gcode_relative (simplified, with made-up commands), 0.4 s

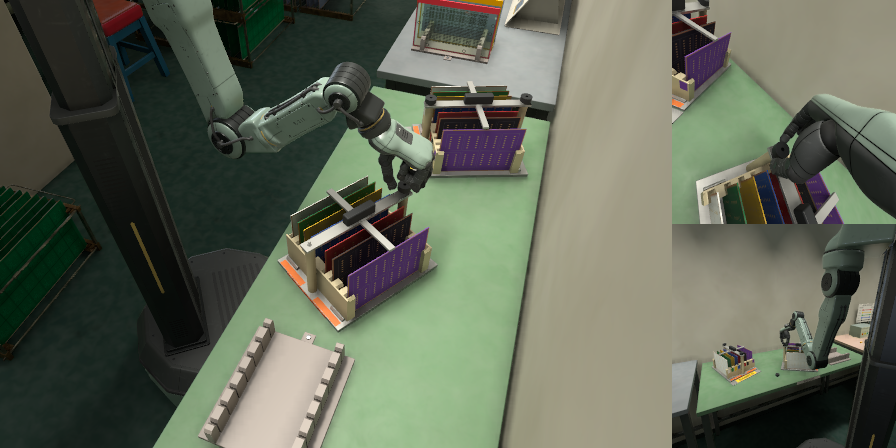R 464 -328 183, 0 0 -100, 88 -47 0, 18, tips 20 30 148, 21 80 150, 8 54 76, -13 51 67. Base. Camera 91 -1026 901, 20 65 -73, 95 -31 -1

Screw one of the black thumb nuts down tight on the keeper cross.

G91 G1 X-28.7 Y-3.2 Z0.4 A0.0 B0.0 C0.0 S17.2
M100 (thumb) -0.3 1.0 0.5
M100 (index) -0.5 1.6 0.0
M100 (middle) 0.0 -1.6 8.2
M100 (ring) 0.1 -1.6 7.8
